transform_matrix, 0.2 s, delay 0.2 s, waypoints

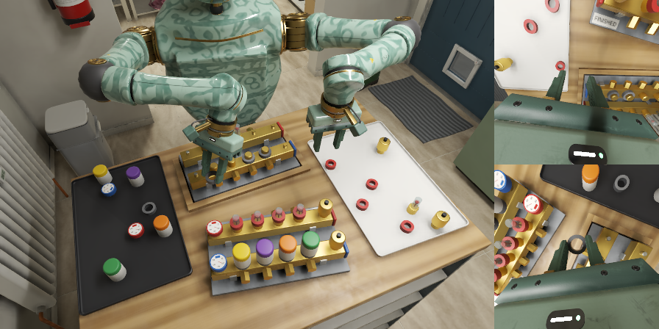R 548 -50 118, 32 -26 -91, -63 -77 0, 33. L 512 241 146, -1 -1 -100, 8 -100 1, 41. Base. Camera 1056 15 767, -63 3 -78, 10 99 -4
right matrix: 0.706 -0.634 0.316 0.548 -0.578 -0.773 -0.260 -0.050 0.409 0.000 -0.913 0.118; gripper: 0.033
left matrix: 0.997 0.075 -0.010 0.512 0.075 -0.997 -0.010 0.241 -0.011 0.009 -1.000 0.146; gripper: 0.041
base: 0.000 0.000 0.000

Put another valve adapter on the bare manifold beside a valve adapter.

right matrix: 0.753 -0.567 0.333 0.477 -0.519 -0.824 -0.228 -0.003 0.403 -0.001 -0.915 0.118; gripper: 0.023
left matrix: 0.556 0.831 -0.004 0.571 0.831 -0.556 -0.006 0.326 -0.007 0.000 -1.000 0.126
